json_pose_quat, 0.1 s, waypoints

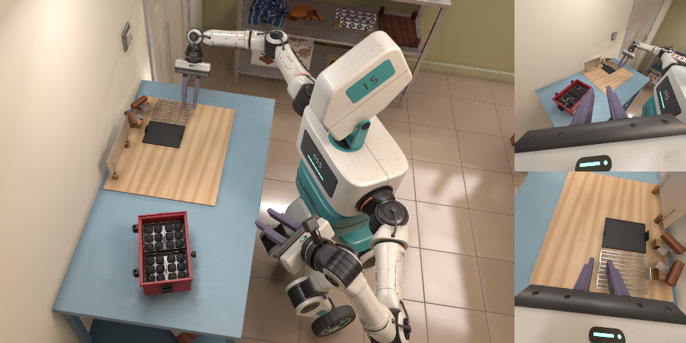R 351 -586 59, 29 49 -82, 86 -51 0, 30. L 409 189 444, 20 -85 -49, -91 -35 23, 30. Base. Camera 742 697 1434, -30 -52 -80, -91 40 8
{"right": {"position": [0.351, -0.586, 0.059], "rotation": [0.149, -0.828, -0.473, -0.261], "gripper": 0.030}, "left": {"position": [0.409, 0.189, 0.444], "rotation": [0.362, 0.743, -0.440, 0.350], "gripper": 0.030}, "base": [0.000, 0.000, 0.000]}

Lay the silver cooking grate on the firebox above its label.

{"right": {"position": [0.354, -0.586, 0.036], "rotation": [0.150, -0.829, -0.470, -0.262]}}
